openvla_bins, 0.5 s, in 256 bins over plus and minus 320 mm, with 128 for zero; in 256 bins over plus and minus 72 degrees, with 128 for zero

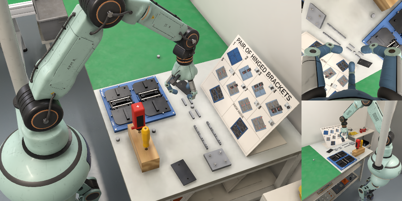R 131 -29 1290, 6 75 66, -48 -55 68, 49, tips 0 -33 134, 28 16 134, -28 16 134. Base. Camera 1927, -1 -67 -74

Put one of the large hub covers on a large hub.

141 110 182 131 118 120 89 128 128 128 128 128 128 128 128 128 128 128 128
